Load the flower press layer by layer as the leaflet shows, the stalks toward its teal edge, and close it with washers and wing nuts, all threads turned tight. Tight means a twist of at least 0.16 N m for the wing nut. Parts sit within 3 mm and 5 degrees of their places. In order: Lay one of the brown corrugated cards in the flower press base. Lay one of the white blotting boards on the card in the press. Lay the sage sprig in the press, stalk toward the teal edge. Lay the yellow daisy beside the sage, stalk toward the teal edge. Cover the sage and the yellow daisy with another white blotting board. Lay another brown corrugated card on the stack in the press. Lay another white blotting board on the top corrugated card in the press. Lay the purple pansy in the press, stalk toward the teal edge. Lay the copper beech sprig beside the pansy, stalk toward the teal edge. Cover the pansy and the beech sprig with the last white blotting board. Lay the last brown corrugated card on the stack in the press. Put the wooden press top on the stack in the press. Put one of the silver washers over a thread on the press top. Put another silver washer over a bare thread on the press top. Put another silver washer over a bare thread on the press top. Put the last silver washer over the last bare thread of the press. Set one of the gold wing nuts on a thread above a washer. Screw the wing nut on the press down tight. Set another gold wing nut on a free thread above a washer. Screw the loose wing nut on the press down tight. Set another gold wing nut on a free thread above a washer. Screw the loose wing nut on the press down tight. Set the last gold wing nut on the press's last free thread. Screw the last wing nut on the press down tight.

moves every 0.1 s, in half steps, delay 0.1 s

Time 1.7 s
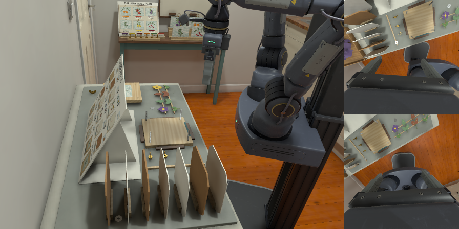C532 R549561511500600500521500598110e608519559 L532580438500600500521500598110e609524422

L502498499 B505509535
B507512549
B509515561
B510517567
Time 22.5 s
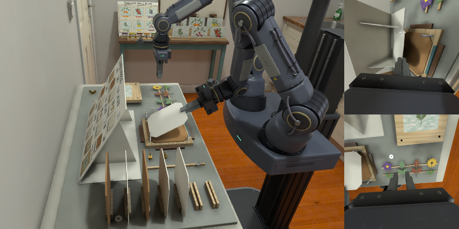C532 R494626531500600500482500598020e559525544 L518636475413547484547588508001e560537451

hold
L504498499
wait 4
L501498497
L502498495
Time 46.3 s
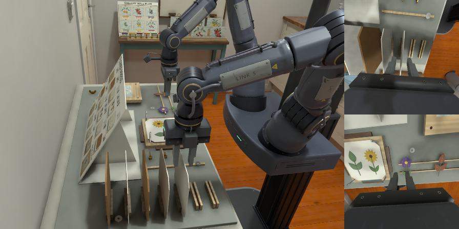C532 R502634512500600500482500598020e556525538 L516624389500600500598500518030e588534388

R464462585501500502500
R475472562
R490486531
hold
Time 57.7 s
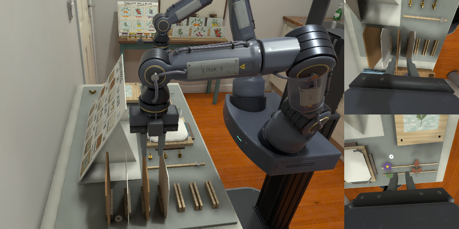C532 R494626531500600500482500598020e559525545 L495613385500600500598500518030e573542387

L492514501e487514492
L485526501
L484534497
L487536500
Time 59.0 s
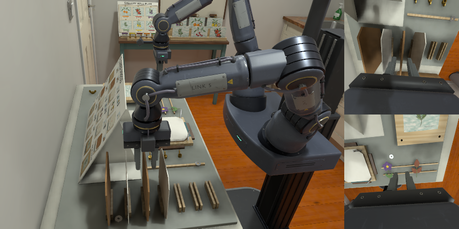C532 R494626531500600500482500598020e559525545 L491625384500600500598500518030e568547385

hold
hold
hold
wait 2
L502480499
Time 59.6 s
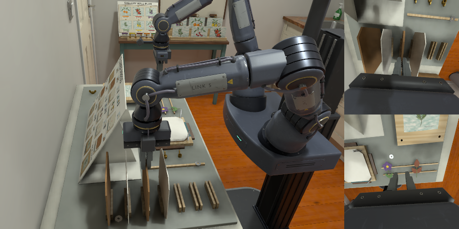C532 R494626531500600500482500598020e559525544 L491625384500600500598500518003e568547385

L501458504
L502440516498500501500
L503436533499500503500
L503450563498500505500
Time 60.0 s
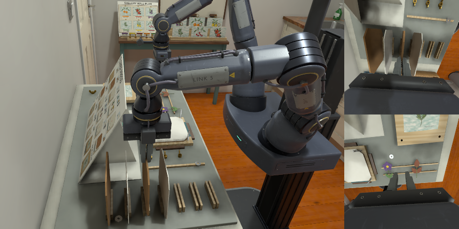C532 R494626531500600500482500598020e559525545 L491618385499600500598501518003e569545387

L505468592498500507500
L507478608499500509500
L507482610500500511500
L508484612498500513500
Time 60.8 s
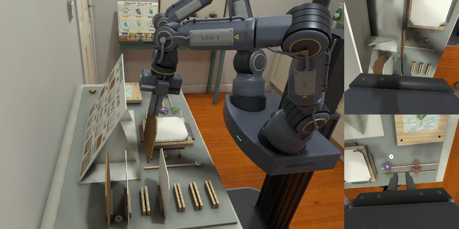C532 R494626531500600500482500598020e559525544 L494608425483598496597518518003e575533399

L545512597495500534500
L549516595494500538500
L553516594494500538500
L552516592494500538500
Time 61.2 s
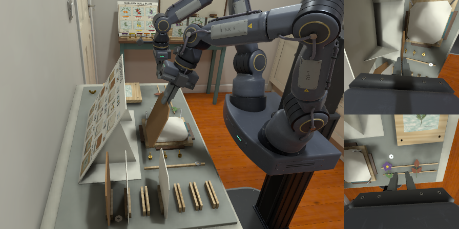C532 R494626531500600500482500598020e559525544 L502610446460591492590541517003e583528405

L552516592494500538500
L547518585494500536500
L541522573495500534500
L531530557496500531500
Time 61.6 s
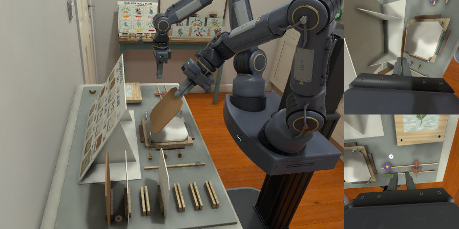C532 R494626531500600500482500598020e558525544 L513614465437577488575564514003e582524416

L523536541496500529500
L512544523496500525500
L506550511497500522500
L503556501497498520500
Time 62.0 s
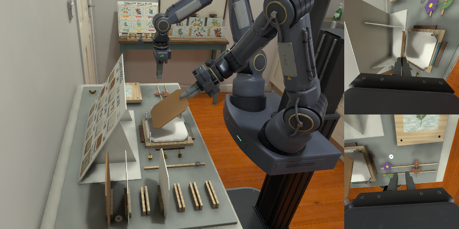C532 R494626531500600500482500598020e558525544 L517622474422561486560579511003e573527432

L502554499497500520500e437548573
L502544499497500516500
L501530497498500511500
L501516497
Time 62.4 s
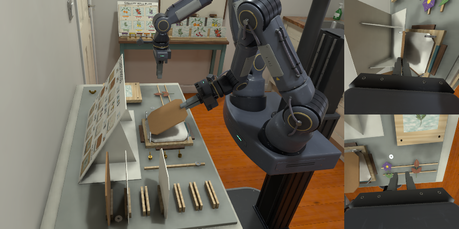C532 R493626531500600500482500598020e558525544 L517633475415550484549587509003e561535446

hold
hold
hold
hold
L503500497501498502500
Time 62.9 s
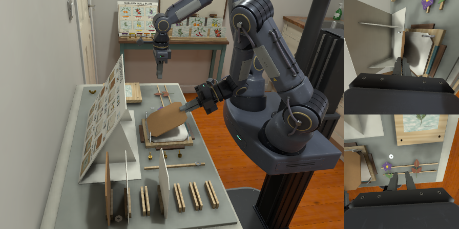C532 R494626531500600500482500598020e558525544 L517635475413547484547588508003e559538449

hold
L503500497
hold
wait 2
L502502499
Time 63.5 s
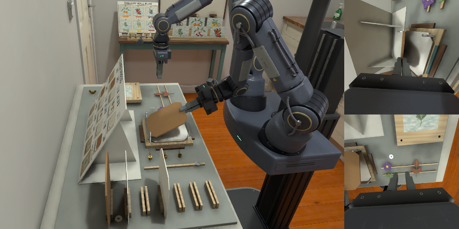C532 R494626531500600500482500598020e558525544 L517635474413547483546588509003e559538450

L500506500
L499508498
L499506498500502500511
L502502499
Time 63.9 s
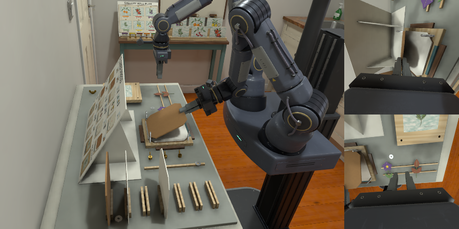C532 R494626531500600500482500598020e558525544 L517637474413547483546588509003e558539451

hold
hold
L502500499
hold
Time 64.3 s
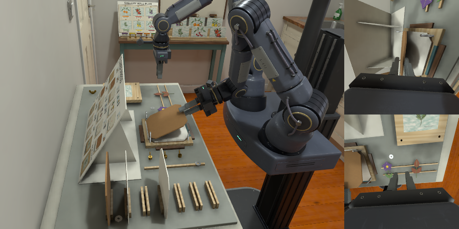C532 R494626531500600500482500598020e558525544 L517637474413547484546588508014e557539451

L502500499
L506510500
L513522500
L515534499
L513538502
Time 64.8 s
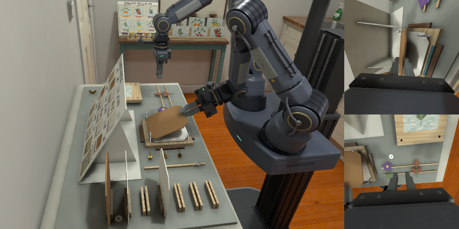C532 R494626531500600500482500598020e558525544 L518639474413547484546588508014e556541453

L509538501
L504532499
L501524497
L501516497
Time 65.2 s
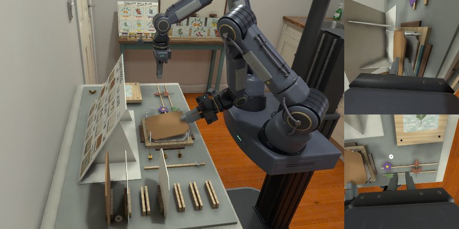C532 R494626531500600500482500598020e558525544 L519647475413547484546588508014e551548459

L506508500
L513500502
L522498503
L526498501
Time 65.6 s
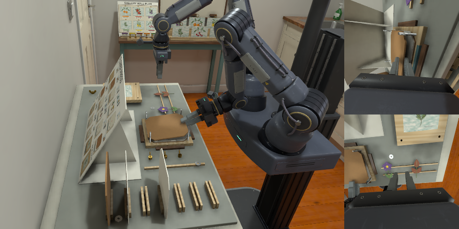C532 R494626531500600500482500598020e558525544 L520649475413547484546588508014e550550461

L524498502
L518498502
L511500500
hold
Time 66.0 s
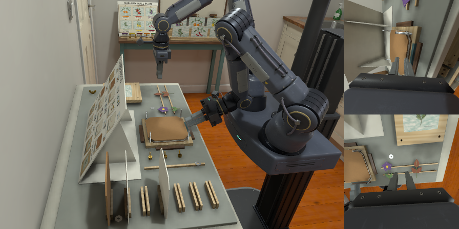C532 R494626531500600500482500598020e558525544 L524649476413547484546588508014e551551463

hold
L502498499
L502496499
L504488501
L508476499
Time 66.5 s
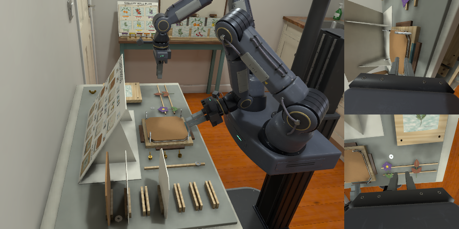C532 R494626531500600500482500598020e558525544 L525649476413547484546588508014e552551464

L511454496501500497500
L512440487501500496516
L503440461502498487500
L492452431505498477500
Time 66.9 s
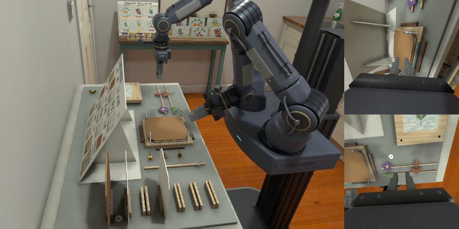C532 R494626531500600500482500598020e558525544 L527641475414548484548587508014e557542457

L480460403508500468500
L476468390506500464500
L476472385506500462500
L479474393506500464500
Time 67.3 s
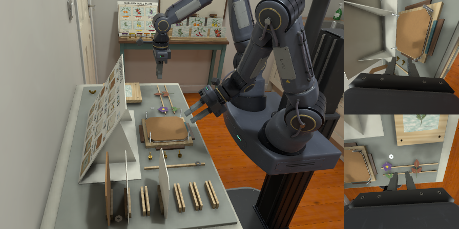C532 R493626531500600500482500598020e558525544 L523632457427566486565575512030e572528423

L480472401507500466500
L479474410508500468500
L479476416506502470500
L479476412504502471500
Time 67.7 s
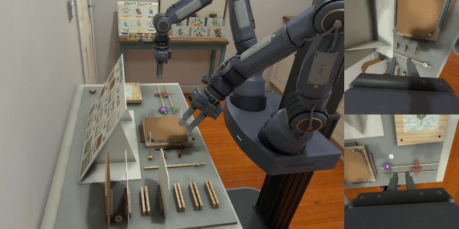C532 R494626531500600500482500598020e558525544 L518627435446583489582555516030e594524406

L482474407506502468500
L482472402507502466500
L480470397506502462500e477520466
L478468391507502459500
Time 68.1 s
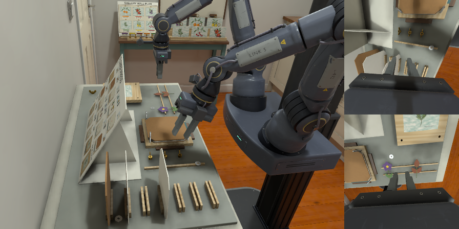C532 R494626531500600500482500598020e558525544 L513622415466594494592535518030e597525400

L479468387507500459500
L482472402505500466500
L486476424504500475500
L493484456503500484500
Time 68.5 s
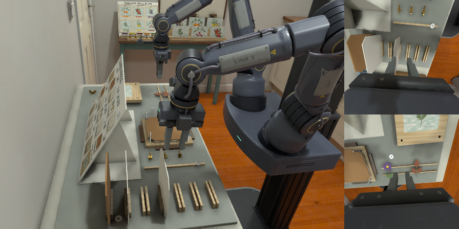C532 R494626531500600500482500598020e558525544 L509615393493600499598507518030e587531393

L498492482
L501498497
hold
hold
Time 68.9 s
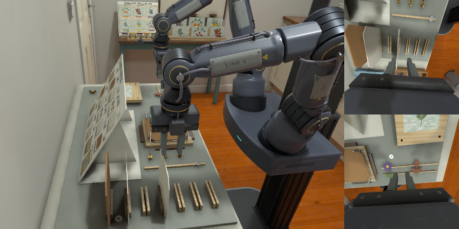C532 R494626531500600500482500598020e559525544 L508613387500600501598500518030e583534391

hold
hold
L501498504
hold
hold
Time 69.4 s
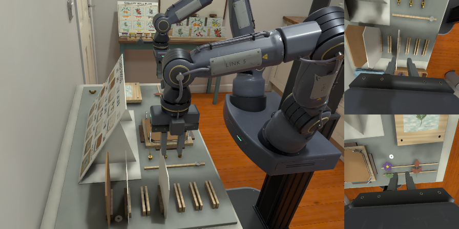C532 R494626531500600500482500598020e559525544 L508613387500600500598500519030e583534391

hold
L497506499
L493514498
L487524498
L485532499
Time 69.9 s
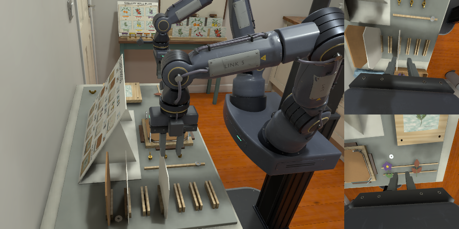C532 R494626531500600500482500598020e559525544 L507615387500600500598500518030e582535391

L487536500
L494534500
L500526500
L502518499
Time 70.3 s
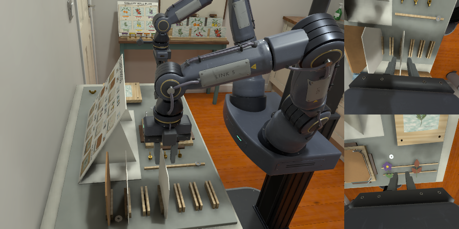C532 R494626531500600500482500598020e559525544 L504622387500600500598500518030e578537390

hold
hold
hold
L503498501498500501470
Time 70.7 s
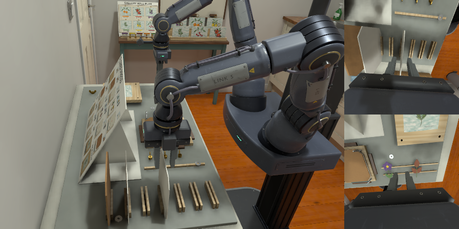C532 R494626531500600500482500598020e559525544 L504625386500600500598500518030e577538389

hold
hold
hold
hold
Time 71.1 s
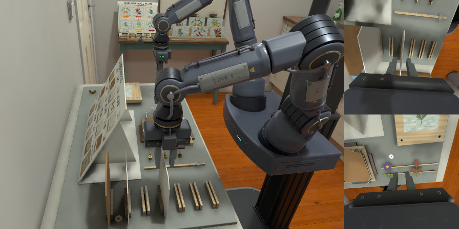C532 R494626531500600500482500598020e559525544 L504625386500600499598500518018e577538390

hold
hold
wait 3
L501480502
L501458504
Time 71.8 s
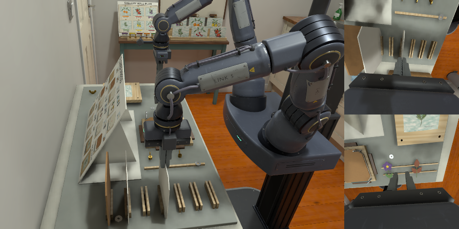C532 R494626531500600500482500598020e559525544 L504625386500600499598500518001e577538390

L502440516501500502500
L504436535
L505448566500500506500
L506468594499500509500
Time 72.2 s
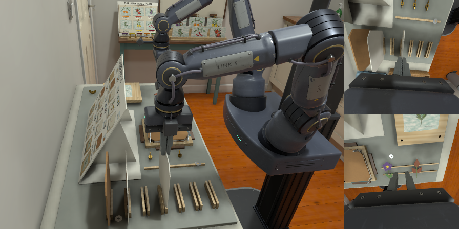C532 R494626531500600500482500598020e559525544 L504614390499600500598501518001e580535392

L505480609497500510500
L507482614498500511500
L509486614498500513500
L512490610497500516500
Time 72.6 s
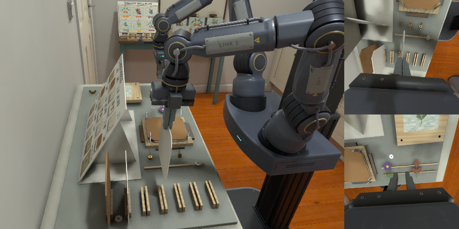C532 R494626531500600500482500598020e559525544 L504609411492600498598508518001e584530398

L515496614495500523500
L519504606496500529500
L526510608494502536500
L530516602493500541500
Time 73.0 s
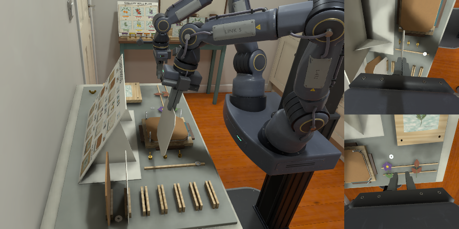C532 R494626531500600500482500598020e558525544 L506608432479598495596522518001e587526404

L532518603494500543500
L532520603495500544500
L530520596494500543500e471494557
L530524591494500543500e457500570
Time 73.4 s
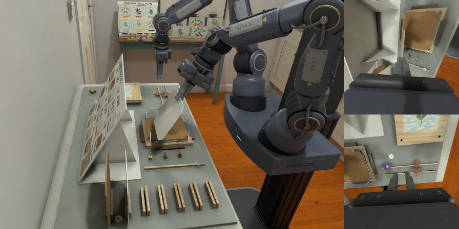C532 R494626531500600500482500598020e558525544 L513612456448585490584553515001e589523412

L524528572494500538500
L517534553495500534500
L510542535496500531500
L506550517497500527500
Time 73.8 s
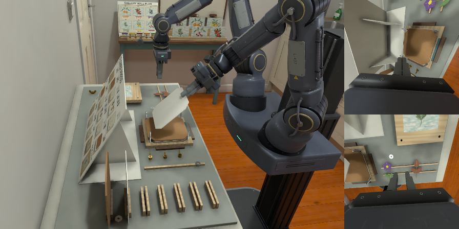C532 R494626531500600500482500598020e558525544 L518618472427567486566574511001e580524428

L502554506498500524500
L500552500497498522500
L501544497498500518500
L501532497498500513500
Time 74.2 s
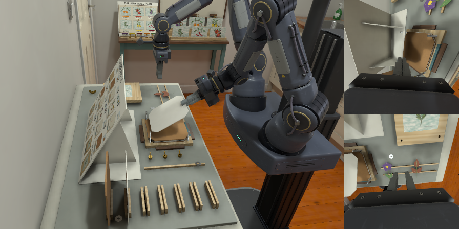C532 R494626531500600500482500598020e558525544 L518629474416552484551585510001e568530445

L501516497498500507500
hold
hold
hold
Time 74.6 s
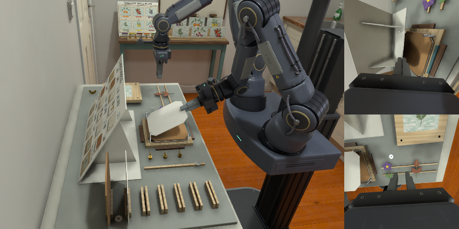C532 R494626531500600500482500598020e558525544 L518634474413547484546588508001e564535452

hold
hold
L503500497
hold
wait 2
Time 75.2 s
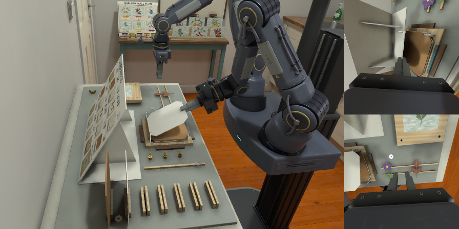C532 R494626531500600500482500598020e558525544 L518634474413547484546588508001e563535452

L501502497
L501506497
L499510498
L499510498500500500513
hold
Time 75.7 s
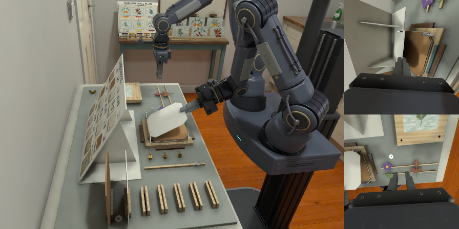C532 R494626531500600500482500598020e558525544 L517636474413547484546588508001e562536453

hold
hold
L504500499
L506510500
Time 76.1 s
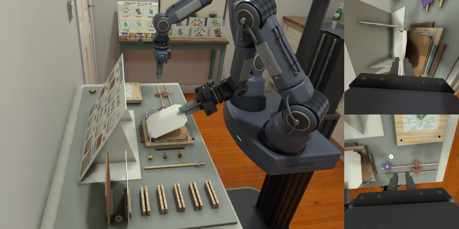C532 R494626531500600500482500598020e558525544 L517636474413547484546588508014e562537453

L511522502
L513534502
L513538502
L508536499
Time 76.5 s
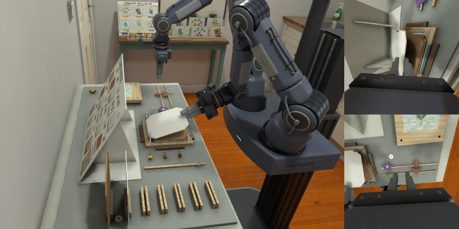C532 R494626531500600500482500598020e558525544 L519642474413547484546588508014e559540457

L504532499
L502524499
L502516499
L506506500
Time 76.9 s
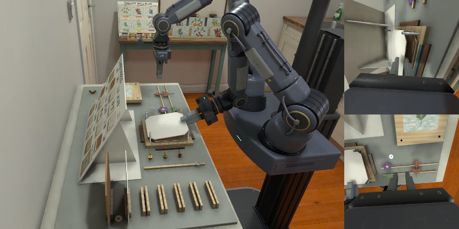C532 R494626531500600500482500598020e558525544 L520648474413547484546588508014e555546463

L513500500
L520498501
L524498502
L524498502
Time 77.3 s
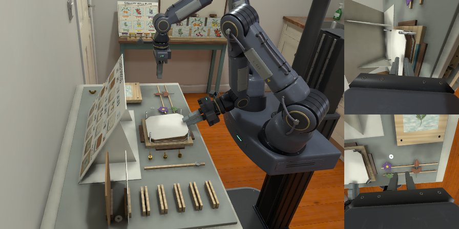C532 R494626531500600500482500598020e558525544 L522648475413547484546588508014e555547464

L518498502
L511500500
hold
hold
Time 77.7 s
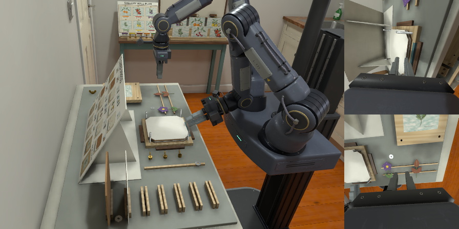C532 R494626531500600500482500598020e558525544 L525648475413547484546588508014e556547466

L502498499
R506500498500500500497 L502496499
R514508493 L504486501
R528520484 L508472499
R549540472 L511450496
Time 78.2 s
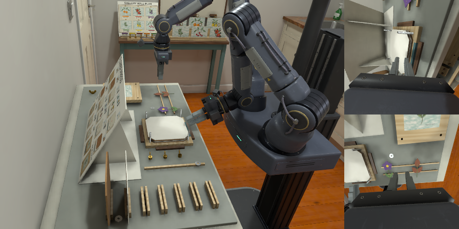C532 R495628530500600500482500598017e559525544 L525647476413547484546588508014e557547466

R571558462 L511430488501500496516
R584570455 L497418469504500486500
R587572452 L483416447505498477500
R574560459 L467416425504498471500
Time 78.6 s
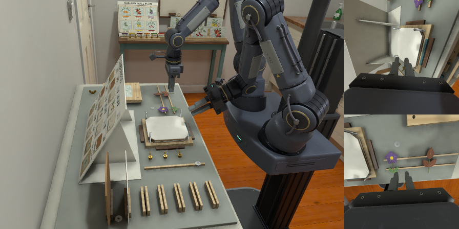C532 R510641523500600500482500598017e560524543 L526632472417553485552585510014e565533451

R553542470 L461418414505500466500
R527520486 L458428411507500466500
R511506496 L456440405507502466500
L452462402506502468500
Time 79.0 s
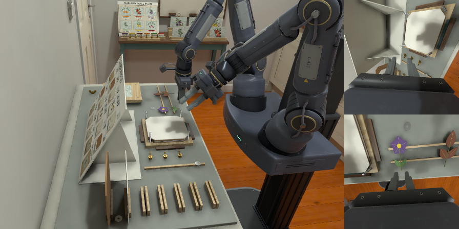C532 R519648517500600500482500598017e558525538 L518618456430570486569571513030e589522417

L447476394505502466500
L446490390507500466500
L446498383506500464500
L449504387505502466500
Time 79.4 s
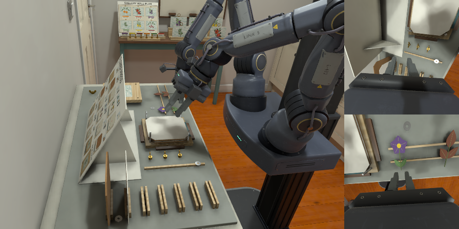C532 R519648517500600500482500598017e558525538 L506612431452587491585549517030e596523406

L446504385505502466500
L446502383505502466500
L446502385505500466500
L446500385505500466500
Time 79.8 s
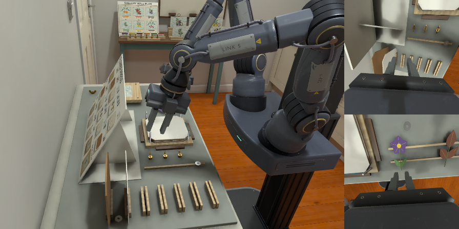C532 R519648517500600500482500598017e558525538 L494613406475597495595525518030e584529400

L449500393506500468500
L457500409505500473500
L467498431503500480500
L482496462
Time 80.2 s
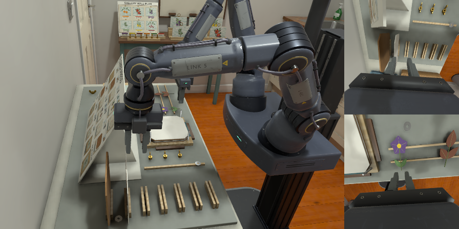C532 R519648517500600500482500598017e558525538 L484614385497600500598502518030e565543394

hold
L502498499498500501500
hold
L501498502
